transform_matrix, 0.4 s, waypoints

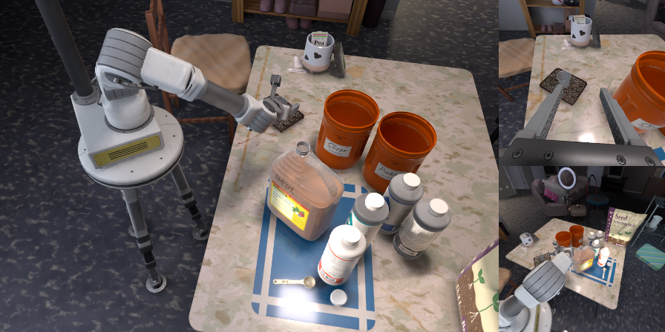R 451 -201 207, 64 54 -55, 66 -75 2, 61. Camera -23 -911 1021, 27 53 -80, 90 -43 2
matrix: 0.401 0.660 0.636 0.451 0.373 -0.751 0.544 -0.201 0.836 0.019 -0.548 0.207; gripper: 0.061

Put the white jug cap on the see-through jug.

matrix: 0.455 0.515 0.727 0.395 0.314 -0.856 0.410 -0.302 0.834 0.041 -0.551 0.287; gripper: 0.057
